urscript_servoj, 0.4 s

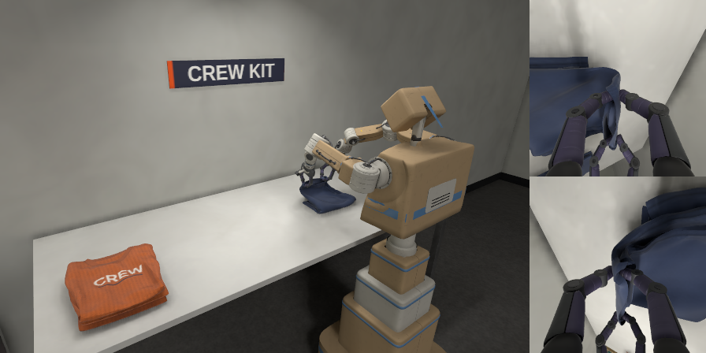R joints 103 2 -120 59 -48 8 -23, 597 -83 906, 40 19 -89, -91 8 -40, 2, tips 0 -11 145, 0 7 144. L joints 102 -3 -119 53 -49 9 -22, 598 56 907, 41 -19 -89, 91 9 40, 2, tips 0 7 144, 0 -11 145. Torso joints 472. Base. Camera -679 1197 1633, 77 -52 -37, -56 -83 1
servoj([1.7924, 0.0370, -2.0875, 1.0247, -0.8316, 0.1454, -0.4066]) # right
rq_move(252) # right
set_thumb([0.000, -0.011, 0.145]) # right
set_index([0.000, 0.007, 0.144]) # right
servoj([1.7759, -0.0530, -2.0761, 0.9325, -0.8575, 0.1544, -0.3917]) # left
rq_move(251) # left
set_thumb([0.000, 0.007, 0.144]) # left
set_index([0.000, -0.011, 0.145]) # left
set_torso([0.472])
set_base([0.000, 0.000, 0.0000])

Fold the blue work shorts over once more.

servoj([1.7547, 0.0065, -2.1045, 0.9597, -0.8038, 0.1366, -0.4194]) # right
rq_move(254) # right
set_thumb([0.000, 0.015, 0.130]) # right
set_index([0.000, -0.026, 0.122]) # right
servoj([1.7409, -0.0633, -2.0960, 0.8824, -0.8239, 0.1535, -0.4155]) # left
rq_move(255) # left
set_thumb([0.000, -0.018, 0.129]) # left
set_index([0.000, 0.024, 0.122]) # left
